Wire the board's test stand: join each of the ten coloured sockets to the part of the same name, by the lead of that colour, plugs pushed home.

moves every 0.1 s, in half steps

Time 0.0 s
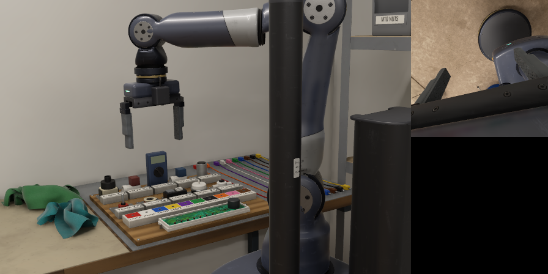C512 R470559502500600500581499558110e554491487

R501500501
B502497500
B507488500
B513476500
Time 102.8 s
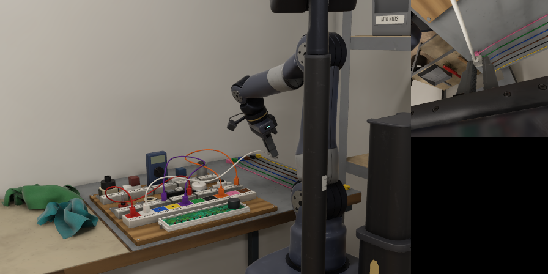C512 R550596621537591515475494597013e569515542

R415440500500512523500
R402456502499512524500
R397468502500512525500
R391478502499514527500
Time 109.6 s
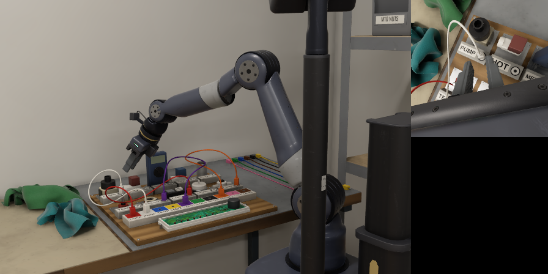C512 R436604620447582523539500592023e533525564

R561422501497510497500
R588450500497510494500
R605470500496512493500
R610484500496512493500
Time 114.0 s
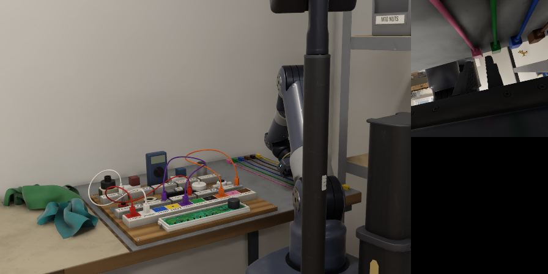C512 R583631622540557428587500549022e564538602

R501520499
R500514500
R500508500
R501504499
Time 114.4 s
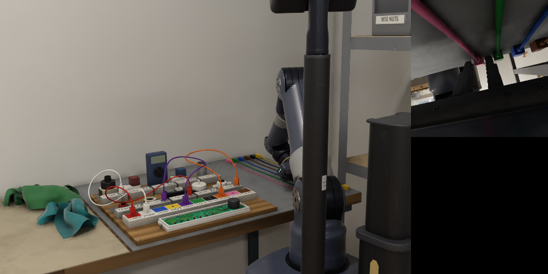C512 R583634622540557428587500549022e564540604

R501502499
hold
R499498499501500501478
hold
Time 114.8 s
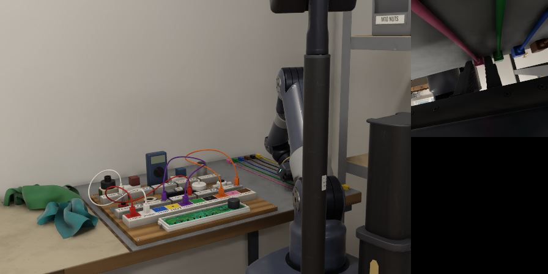C512 R583634622540558428587500549015e564540604

hold
R501500499
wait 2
R501482499
R497460497
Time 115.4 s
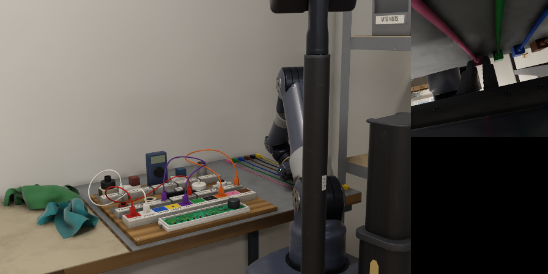C512 R583633622540558428587500549013e564539603

R477438494510500504500
R455426492521502510500
R438426486531504517500
R428430487538504521500
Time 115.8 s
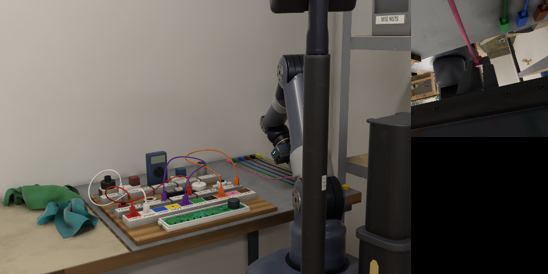C512 R575619621535570437588499548013e563528588

R426438486540504523500
R431442487541506524500
R435444489544506524500
R438446489545504523500
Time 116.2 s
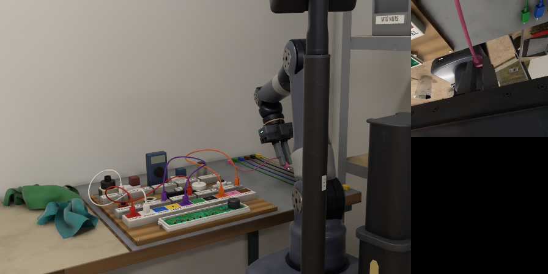C512 R560606619519590462589500545013e564518565

R438448489544504521500
R436450490544504521500
R436452490542504523500
R435456489542504523500
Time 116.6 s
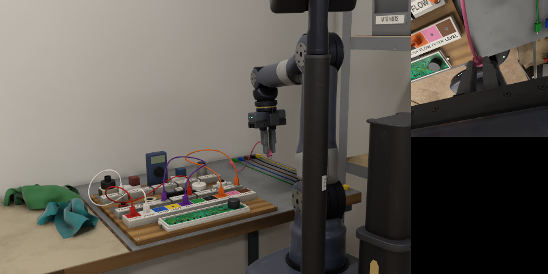C512 R546595617504600493591500542013e569515542

R431460490545504523500
R425470490545504520500
R419494490545506520500
R422520493542504520500
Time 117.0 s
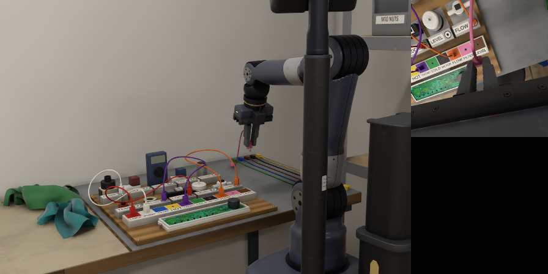C512 R529589614490596527592499538013e578517526

R438550494540504517500
R460572497534504514500
R477588500525502511500
R487596501518500507500
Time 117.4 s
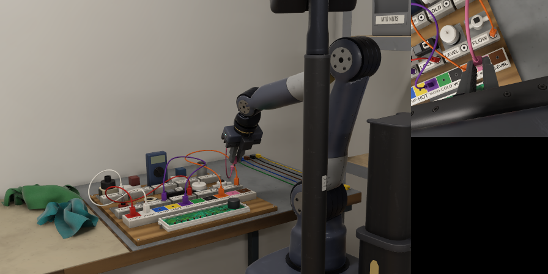C512 R520600613481585549593500536013e583517526

R494588500508500503500
R499572499
R500548500
R501528501
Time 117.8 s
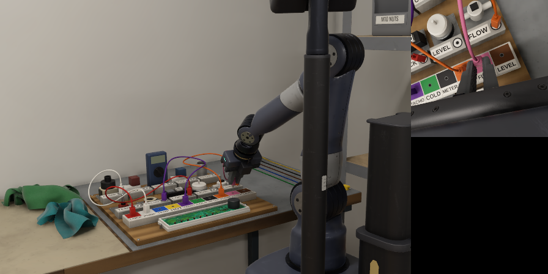C512 R518618613479582553593500536013e576516534

R501512501
hold
hold
hold
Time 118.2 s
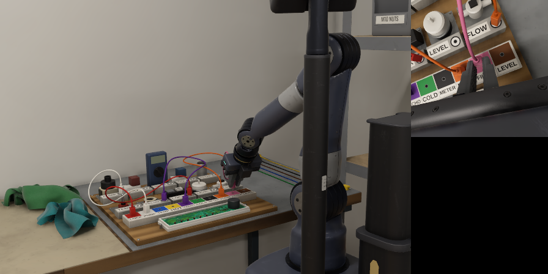C512 R518620613479582553593500536013e575515536

hold
hold
R501500501
hold
R501500501
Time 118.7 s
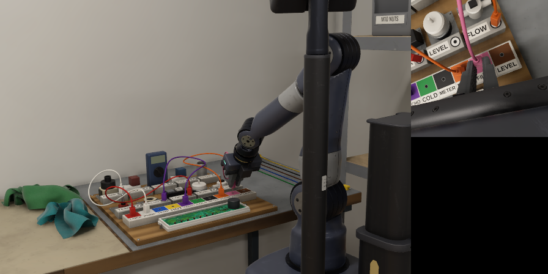C512 R518620613479582553593500536013e575515536

hold
hold
R499504501
R499512501501500501500
R500514500
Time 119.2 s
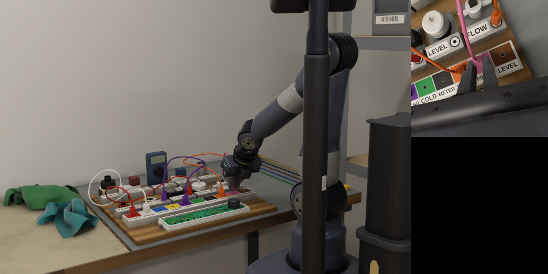C512 R518622613479582554593500536013e574515537

R501514501
R501514501
R500516500
hold
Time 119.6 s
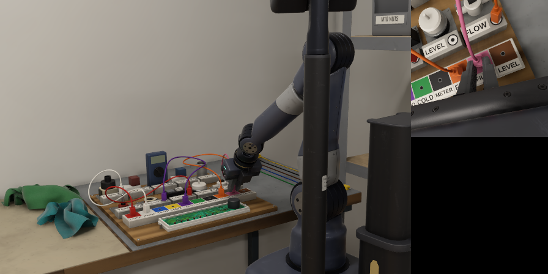C512 R518624613479581554593500536013e572515538

R501508501
hold
hold
R501512501
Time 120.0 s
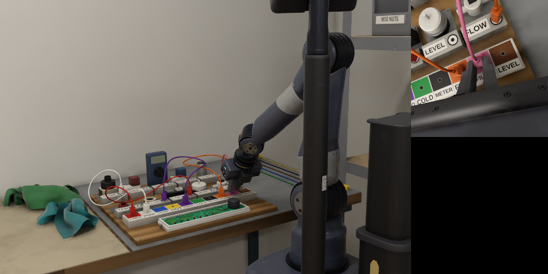C512 R518624613478581554593501536013e572515538

R501518501
R501522501
R501520501
R501520501
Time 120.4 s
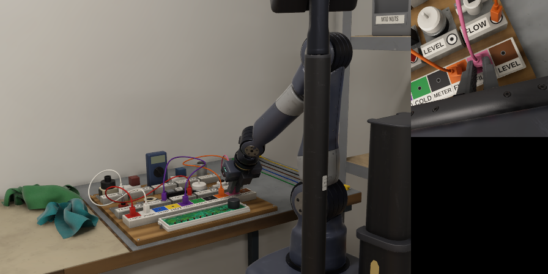C512 R518625613478581555593501536013e571515539

hold
hold
R501510501
R501502501497500497510
R501500501497500497500
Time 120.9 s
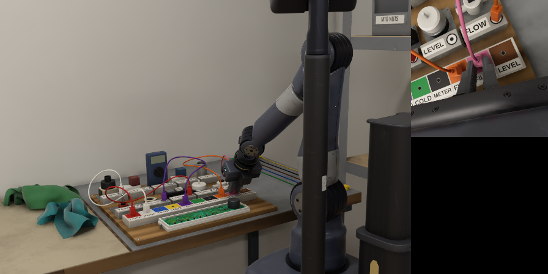C512 R518625613479581555593500536016e571515539

hold
hold
hold
hold
